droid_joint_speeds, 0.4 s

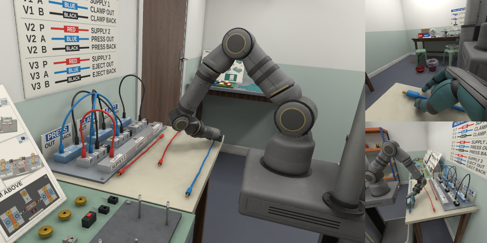R joints 15 40 8 114 -49 81 -137, 310 -200 14, -2 -76 -64, -100 0 3, 9, tips 13 24 104, 13 55 105, 5 36 62. Torso joints 483. Base. Camera 173 791 402, 25 -92 -31, -96 -29 7

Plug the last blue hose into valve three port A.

[0.01, 0.04, -0.02, -0.03, -0.02, -0.02, 0.00, 1.00, 0.001, 0.009, 0.000, 0.003, -0.015, 0.000, 0.000, 0.000, 0.000, 0.000, 0.000, 0.000, 0.000]
